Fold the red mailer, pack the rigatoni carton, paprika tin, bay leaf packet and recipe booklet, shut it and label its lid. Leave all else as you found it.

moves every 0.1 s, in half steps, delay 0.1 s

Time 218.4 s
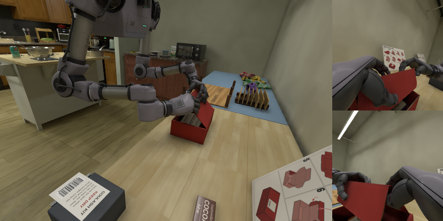C526 R533568404557549566574434485003t516539623i521555624m505556625r488556622l470556609e411549393 L540568432459556428430532564054t516487624i523420625m505415625r485411621l463410609e465554501

L498498498503500510500t501502500i500499500m500500499r500501500
L496500498503500508500t501504500i500497500m500499500r500499500l500499500
Lm500499500
Lt499501500i500497500m500499500r500499500l500499500
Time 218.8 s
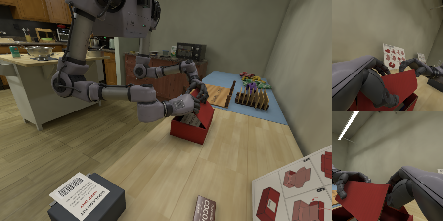C526 R533568404557549566574434485002t517538623i521555624m505556625r488555622l470555609e411549392 L540568432457555429429528565060t518491624i524418626m505414625r485409621l463409608e465554500

Rt509537478r500497499l500499500 L498502498500500502500m500499500r500499500
Lt498502500i500497500m500497500r500497500l499498499
Lm500497500l500498499
Lt498502500
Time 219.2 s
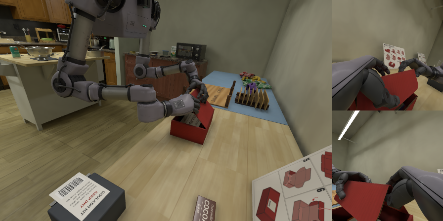C526 R533568404557549566574434485002t516539623i521556624m505556625r488556622l470554609e411549392 L539568432456555429429527565065t518493624i524415626m505411625r485406621l462407607e465554500

Lm500501500l500501501
Lt497501500l500501501
R498502500t505520491i499493497m500496498r500498499l500499500 L500500500500500500500t497500501l500501500
R494506498t500501500i500499500m500499500r500499500l500499500 Lr500501500
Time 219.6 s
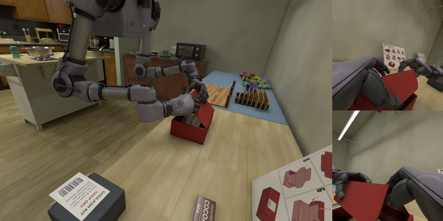C526 R533568404557549566574434485003t516538623i521556624m505556625r488556622l470554609e411549393 L539568432456555429429527565067t518495624i524414626m505411625r485406621l462407607e465554500

R492508495t500499500i500501500m500501500r500501500l500501500 Ll500501500
R490508495r500501500l500502500 Lt496502499r500503501l501506502
R490508495t501501500i500501500m500501500r500501500l500502500 Lt498494500i500503500m500502500r501506501l501507502
R490508495t501500499m500501499r500501500l500502500 Lt499484500i499508500m500504500r501509500
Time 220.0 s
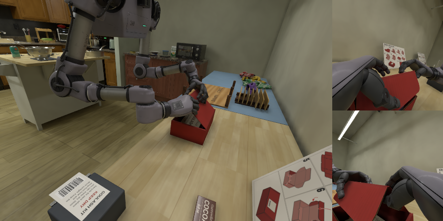C526 R532569404557549566574434485008t516535624i521558625m505558625r488558622l470555609e410548391 L539568432456555429429527565070t516498625i524414626m505412625r485408622l463409608e464554499

R485504483t501498499i500503500m500503499r500504499l499504500 Lt500476499i499511500m500506500r501509500l501505502
R479500464t500493499i501509500m500507499r499509499l499506500 Lt500483499i500506500m500503500r500502500l501504501
R476496448t499489500i501513500m500512500r499508499l498510500 Li500504499m500505499r500502500l501503501
R474494442t499487500i501514500m500512500r499512499l497514500 Lt499492499i500504499m500506500r500501500l500502501
